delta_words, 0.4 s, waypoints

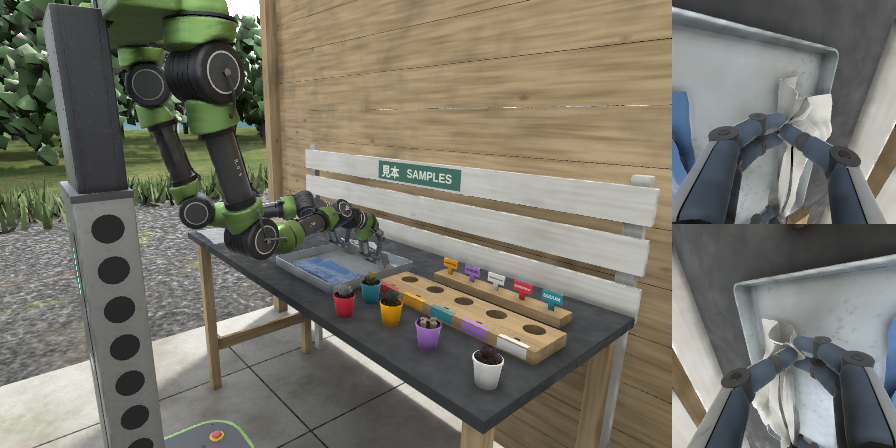R 138 458 1381, 39 87 30, -70 49 -52, 0, tips 0 6 141, 12 18 144, -12 16 145. L 31 457 1514, 39 87 30, 70 -49 52, 0, tips 0 4 141, 12 -7 144, -12 -7 144. Base. Camera 1320, 0 25 97, 100 1 0

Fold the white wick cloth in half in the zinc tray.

R left 15 down 16 near 11 tipaway 1 tipright 2t500521485i500484494m500477490 L left 15 down 17 near 10 tipaway 1 tipright 2t500481488i500518491m500517491 B500500500
